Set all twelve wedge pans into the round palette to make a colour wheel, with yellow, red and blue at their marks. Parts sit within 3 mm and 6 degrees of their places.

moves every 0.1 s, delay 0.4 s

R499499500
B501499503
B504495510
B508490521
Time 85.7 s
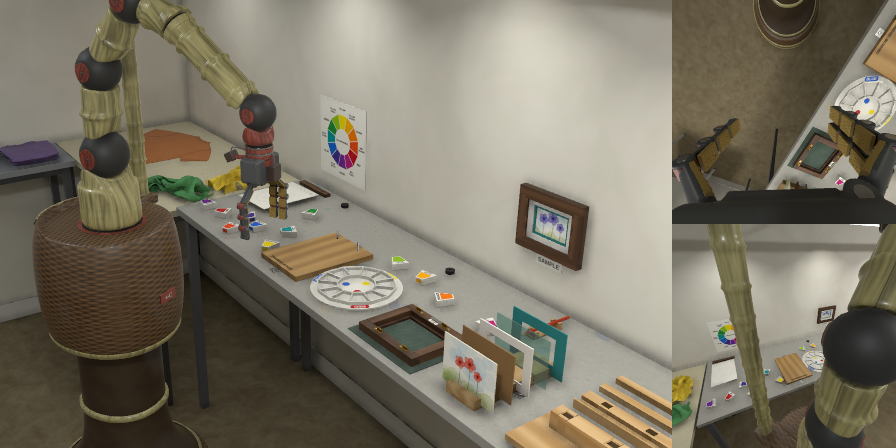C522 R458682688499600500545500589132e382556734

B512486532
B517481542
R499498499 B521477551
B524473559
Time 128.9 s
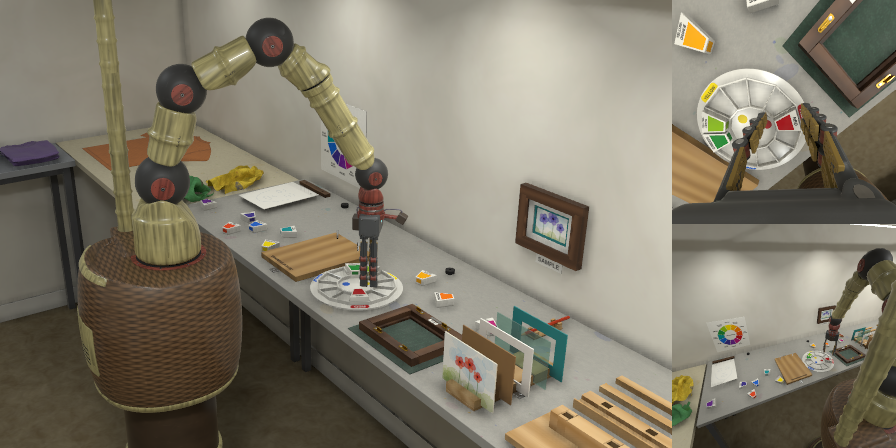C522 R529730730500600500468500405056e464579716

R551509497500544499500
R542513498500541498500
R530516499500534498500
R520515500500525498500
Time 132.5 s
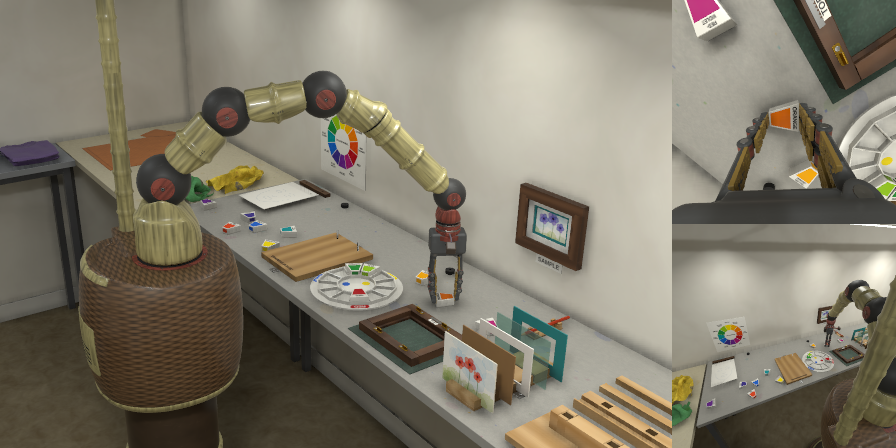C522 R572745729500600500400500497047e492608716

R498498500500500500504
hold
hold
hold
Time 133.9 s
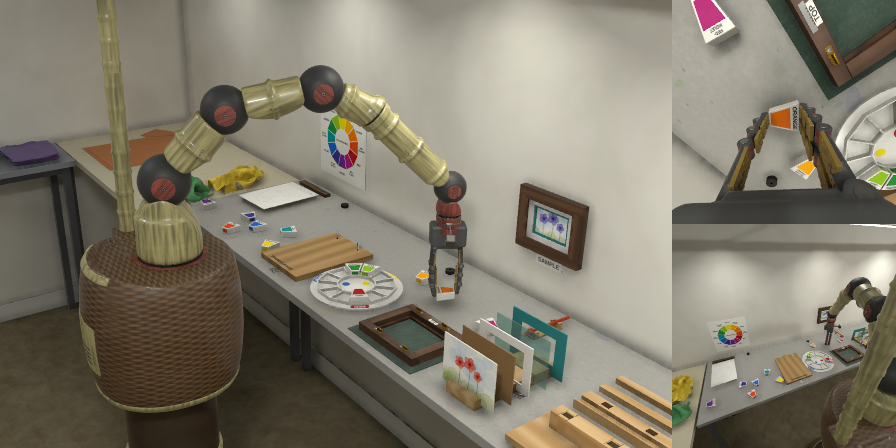C522 R571737729500600500400500503047e489602715

R479497507500548501500
R479497507500548500500
R479498507501548500500
R478498506501548500500
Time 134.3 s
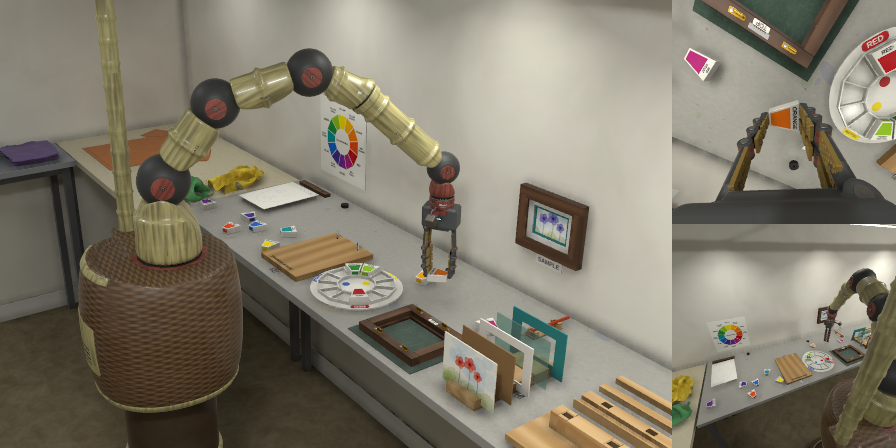C522 R565728730500600500416500555047e483594716

R478498506501548500500
R479498506500548500500
R479498507500548501500
R479499507500548501500
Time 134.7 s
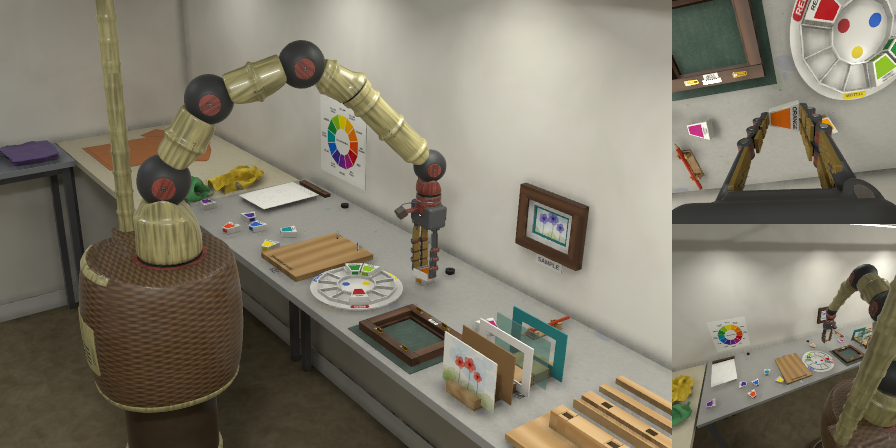C522 R557728733500600500470500595047e478590717

R479499506501548501500
R479498506501548500500
R479498506501549500500
R479498506500549500500
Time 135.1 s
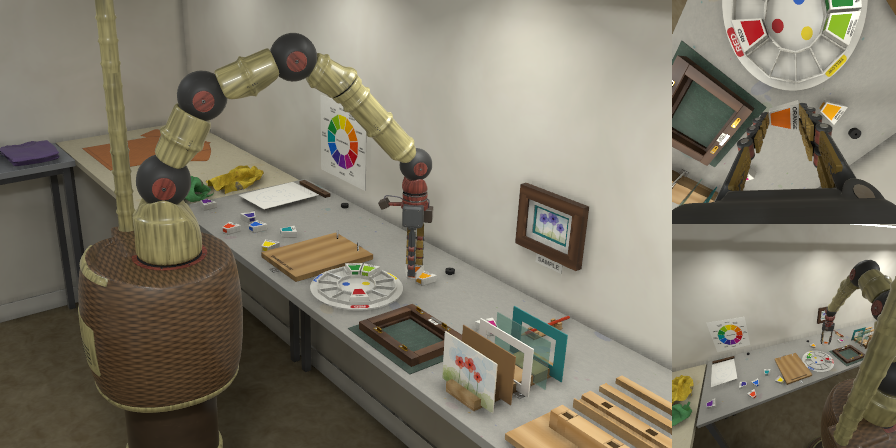C522 R549728736500600500538500593047e474586719

R480500506500548500500
R481502505500547500500
R484507505501546500500
R487511504501544500500
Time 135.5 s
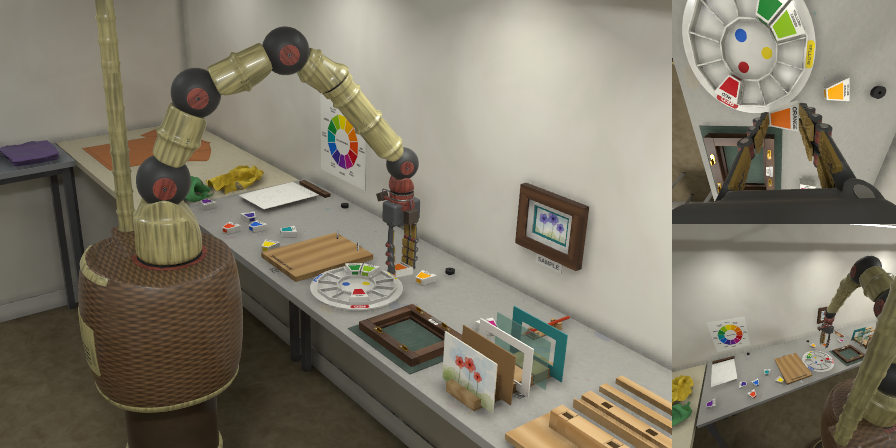C522 R540728738500600500588500547047e469583720

R490512502500536501500
R493511501500528500500
R496508501500517500500
R497505500500509500500
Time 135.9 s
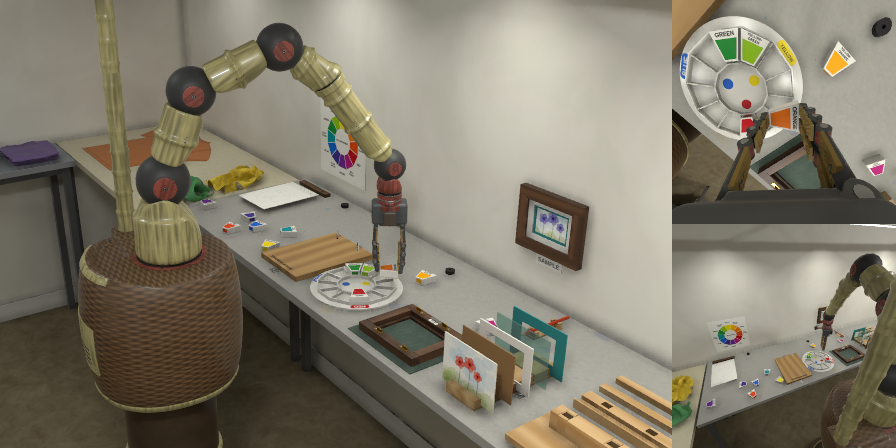C522 R534731741500600500599500483047e467582721

hold
hold
R499498499
Re505499501
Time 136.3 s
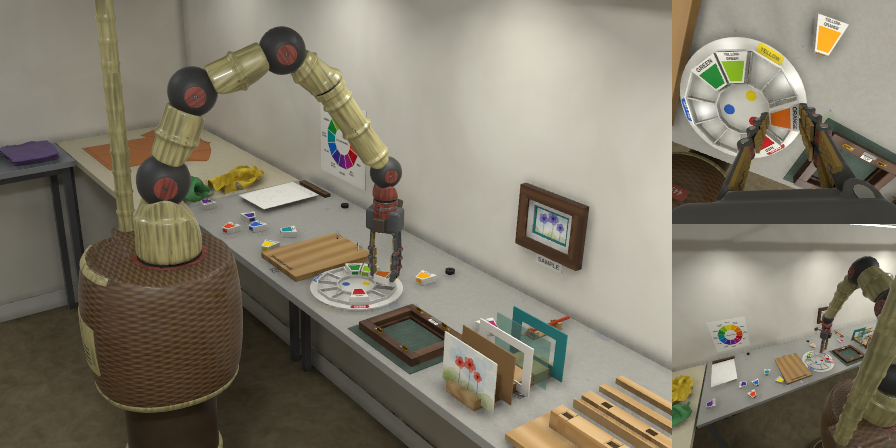C522 R532735741500600500590500456047e469584722

hold
hold
hold
hold
hold
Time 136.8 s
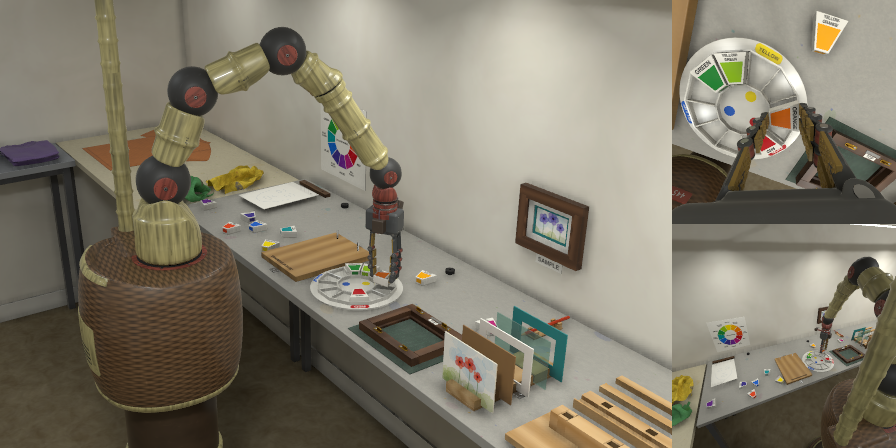C522 R532736741500600500590500456047e469584722

hold
hold
R500499499
hold
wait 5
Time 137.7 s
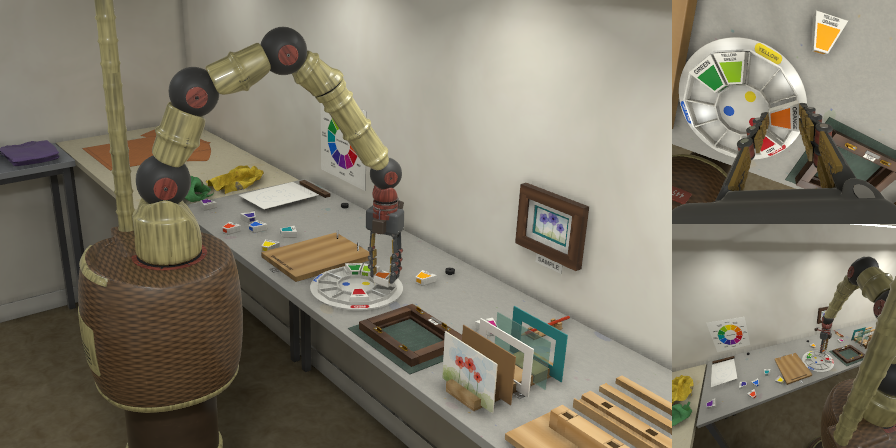C522 R532736741500600500590500456047e469584722

R498502499
R497505499
R498509500
R499509500
R499510500
R499509499500501499510
R499507499500501499505
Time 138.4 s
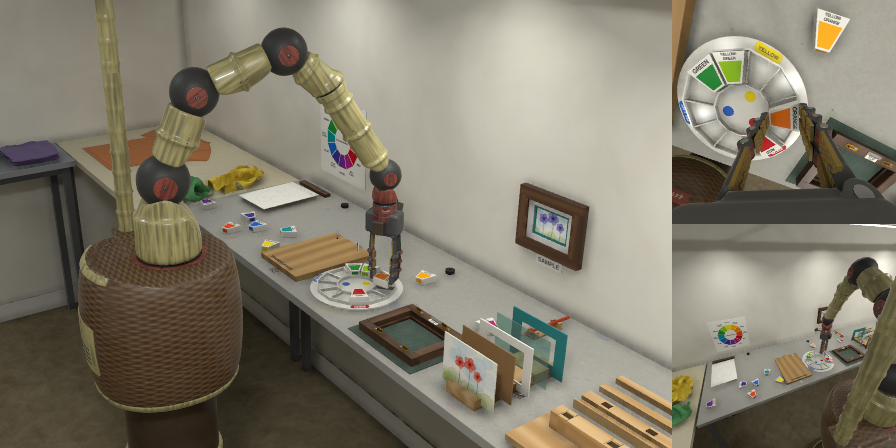C522 R532738741500600500590500456047e470585723

R499503499500500500509
hold
hold
hold
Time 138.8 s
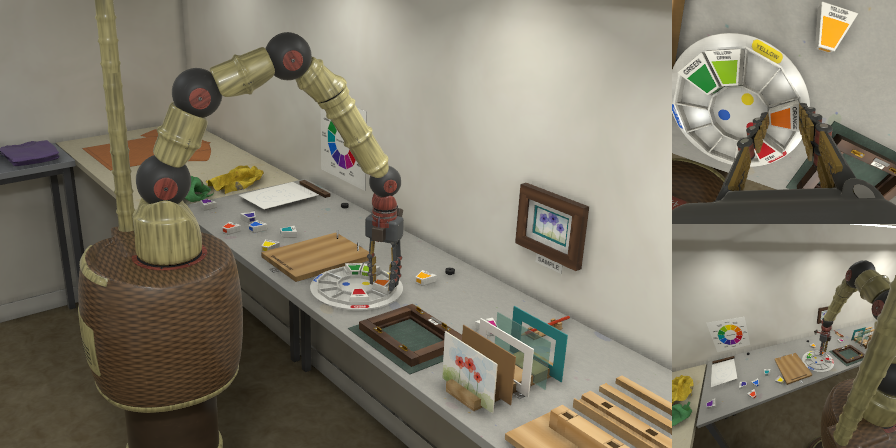C522 R532742741500600500589500455047e472588723

hold
hold
R499494499
R500488498501498500500
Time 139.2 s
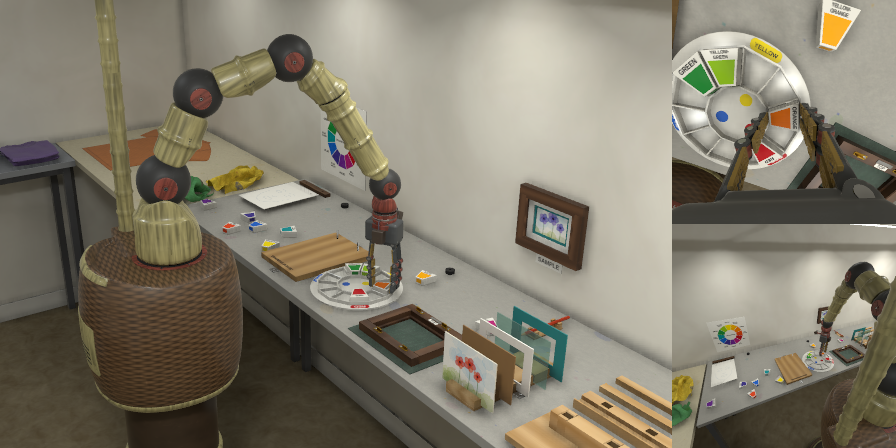C522 R532743741500600500589500455056e472588723

R506477494501491500500
R513471488500482500500
R526469479500470499500
R537474471499460500500
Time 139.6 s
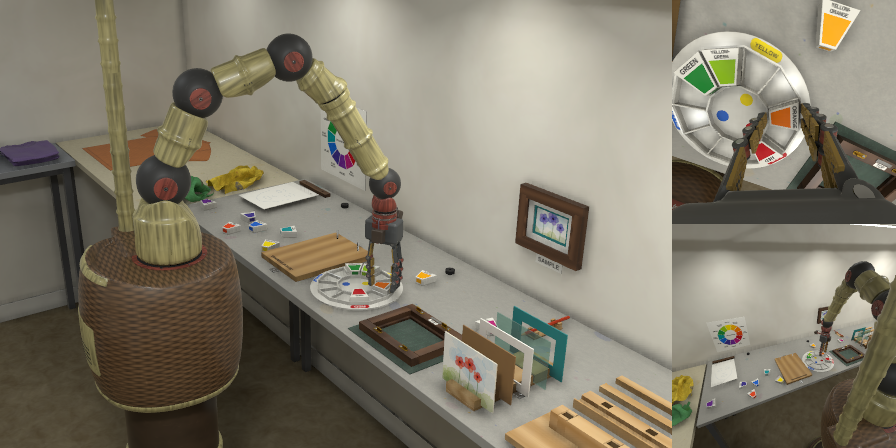C522 R532741741500600500590500456056e471587723

R546483464499454500500
R550491461499451500500
R551497459500451500500
R551497459500451500500
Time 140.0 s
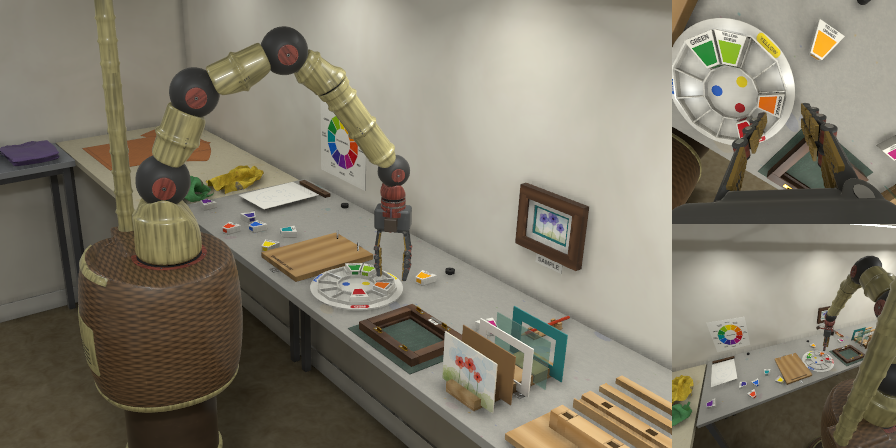C522 R542730733500600500600500494056e471584717

R550497459499451499500
R549498460499451498500
R547501463499451498500
R544504466499451499500
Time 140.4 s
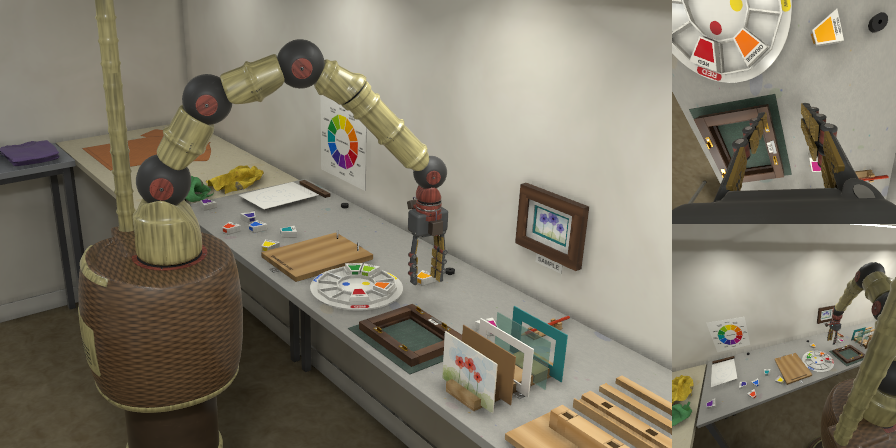C522 R563728717499600501580500559056e482592709

R537508471499453499500
R530513476499456499500
R521515483499464498500
R515515489500472498500
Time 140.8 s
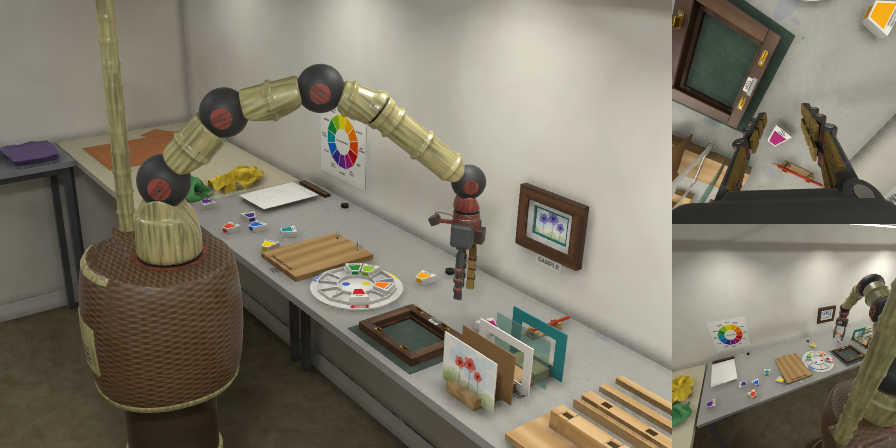C522 R584729701499600501523500597056e493605701

R508510494500483499500
R503506498499491499500
hold
hold
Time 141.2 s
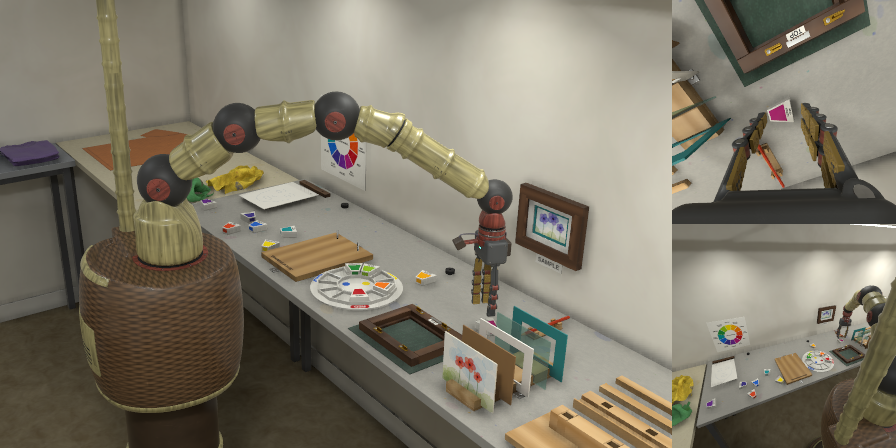C522 R594736693500600501471499596056e500618697

hold
hold
hold
hold
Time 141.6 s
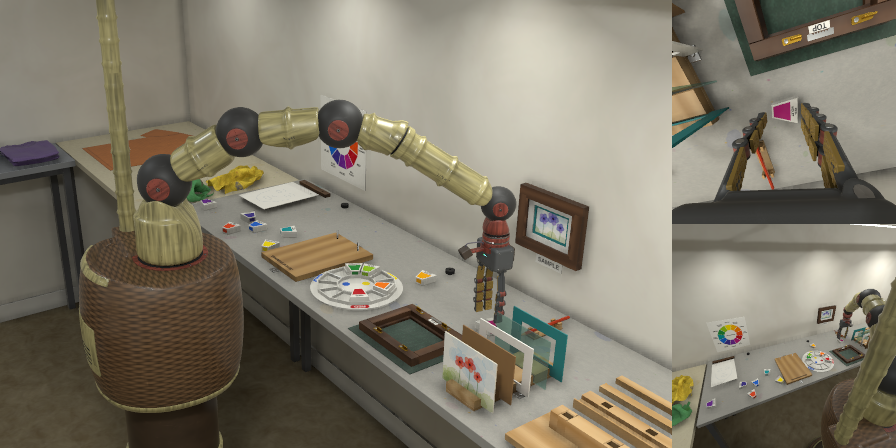C522 R596738692500600500463500593056e501620696

R498498501
hold
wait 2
R497504501
R496511501
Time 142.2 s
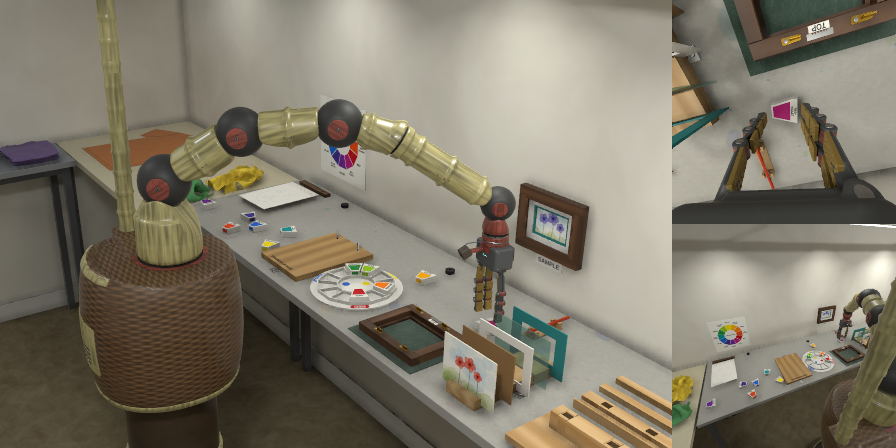C522 R595738693500600500463500593056e501620696

R496516501500499500500
R499514501500499500490
R499509501
R499503501
R498500500
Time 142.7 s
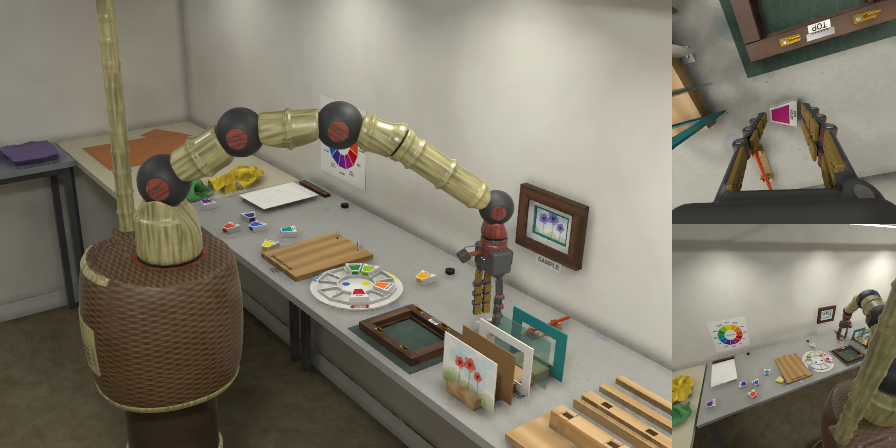C522 R595742693500600500463500593056e501622697

hold
hold
R499498500500500500492
hold
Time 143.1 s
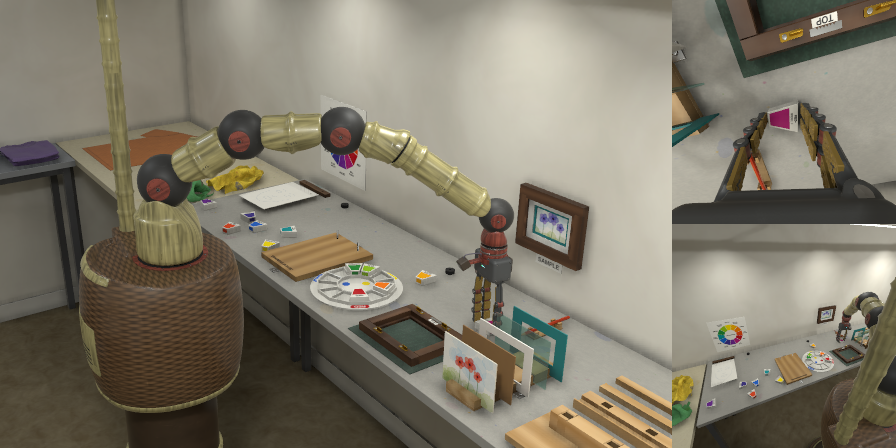C522 R595746693500600500462500593048e502624697

hold
hold
R498498501
R498498501500500500504
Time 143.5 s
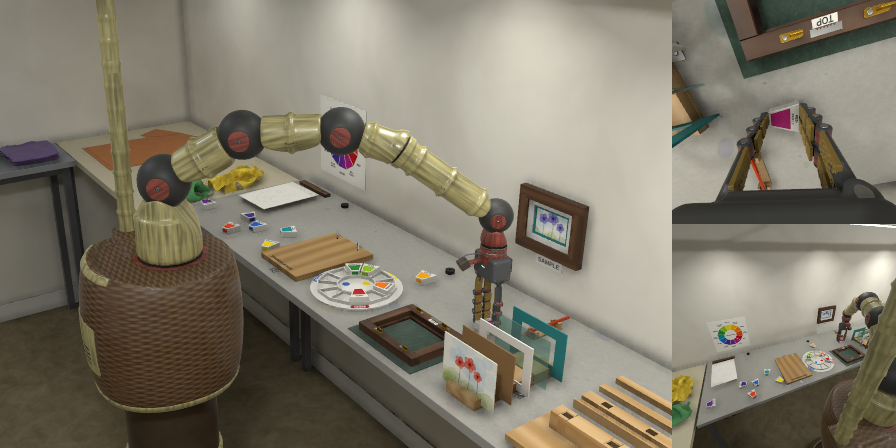C522 R595746693500600500462500593047e502624696

hold
hold
hold
hold
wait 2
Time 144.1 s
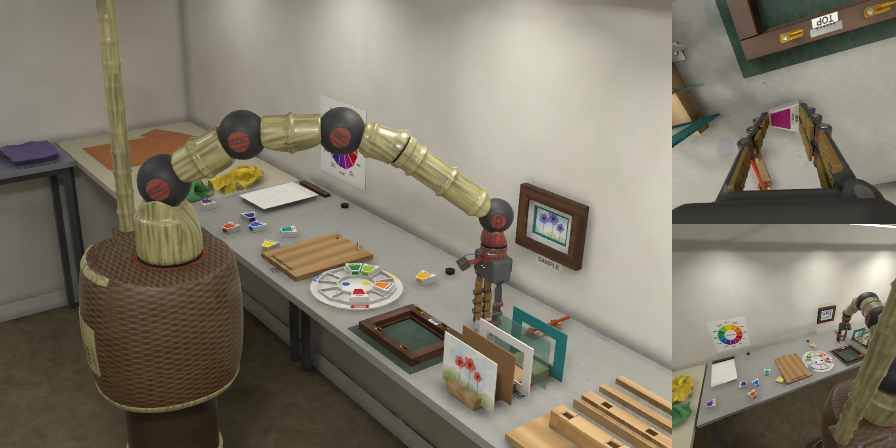C522 R595746693500600500462500593047e502624697

R498492500
R498485500
R496473501500498499500
R490465504500493500500
R479462510500484500500
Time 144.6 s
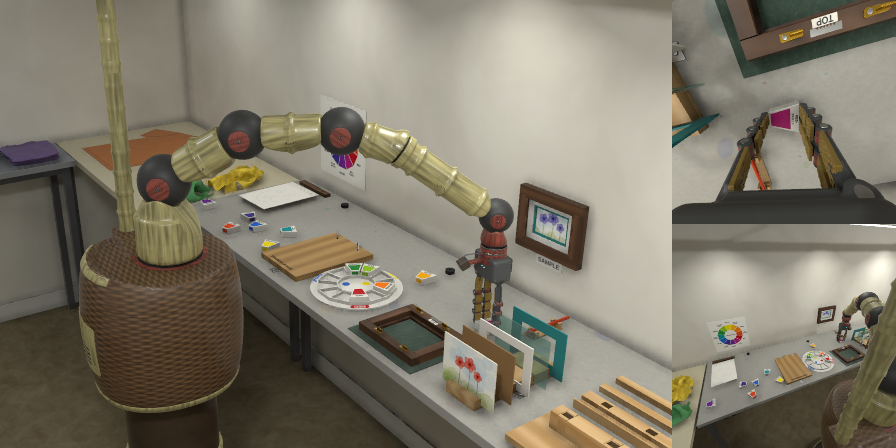C522 R595745693500600500462500593047e502624697

R467468515500474501500
R454480520500468500500
R447489523500464501500
R442496526500463501500
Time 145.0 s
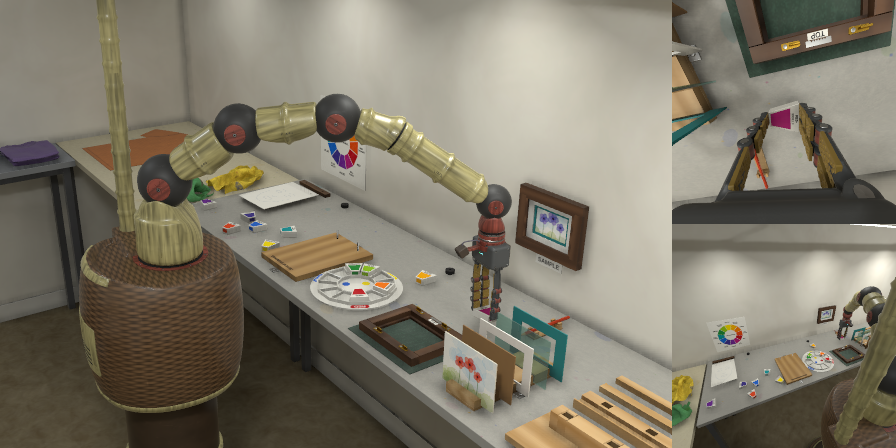C522 R591733695501600500452500588047e497612697

R442498526500462501500
R442499526500463501500
R442499526499463501500
R442498526499463501500
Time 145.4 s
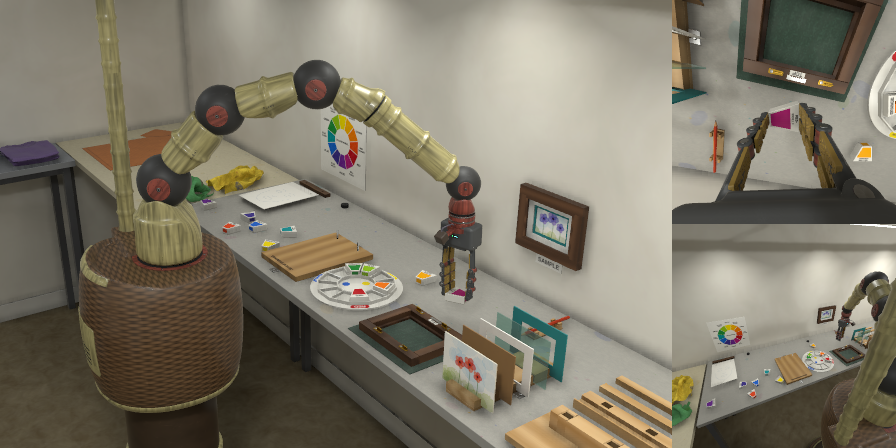C522 R571728704501600500416501555047e485595702

R441499527500462501500
R442498526500462501500
R443499525500463501500
R446500525500463501500
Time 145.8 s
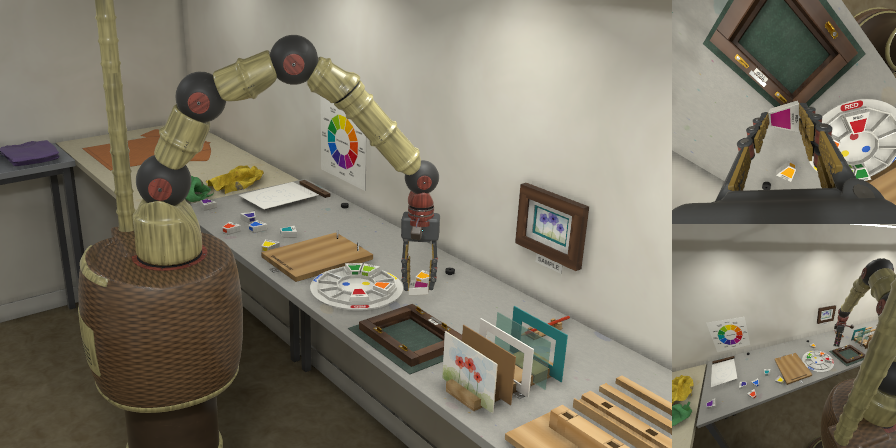C522 R547728714501600500400501504047e472583708

R449503523500463501500
R456506520501464501500
R464510516501466501500
R474511511500472500500
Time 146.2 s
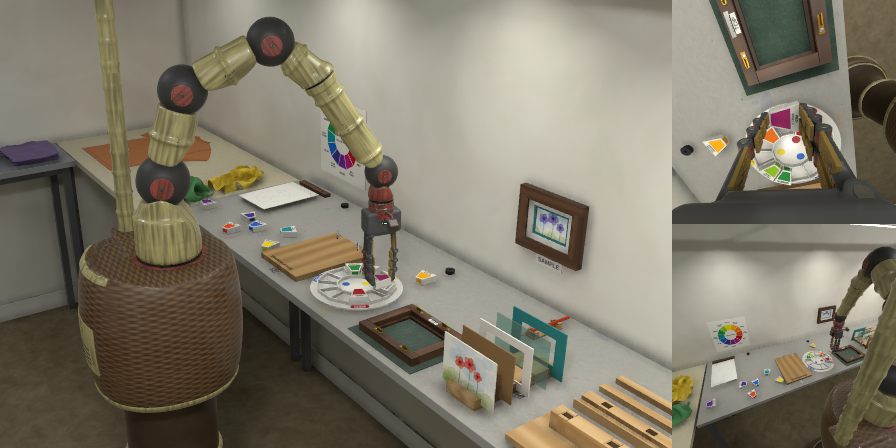C522 R523728724501600500412500452047e460575713

R481511507500479500500
R490508504501487500500
R495504502501494501500
R498501500500498500500
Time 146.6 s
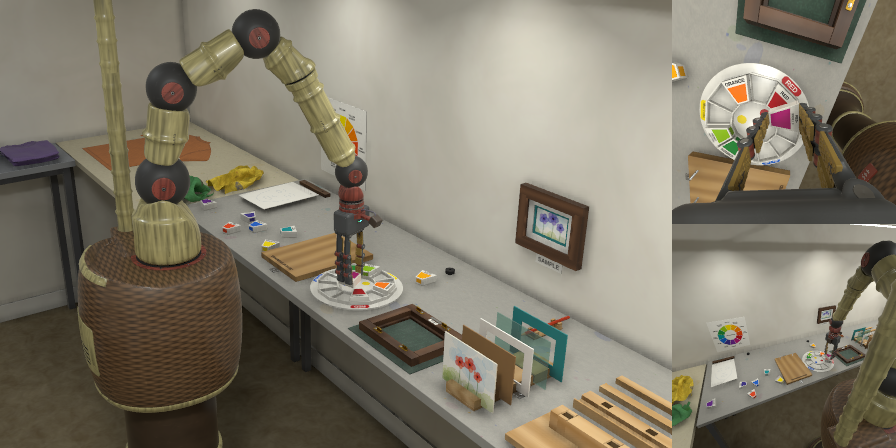C522 R508732731500600500444500417047e454574717

hold
R499499499500500500500
hold
R499498499
